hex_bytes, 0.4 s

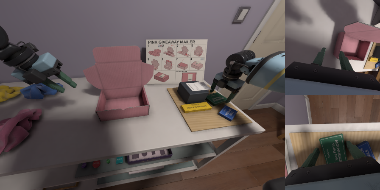R 447 356 420, 13 99 4, 35 0 -94, 89. L -300 219 309, 26 92 29, 93 -32 17, 45. Base. Head -9 40. Camera 393, 0 64 76, 100 0 0

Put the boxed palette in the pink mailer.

8087FB89A7F77FB8043C480080080080080080097F800800800800800
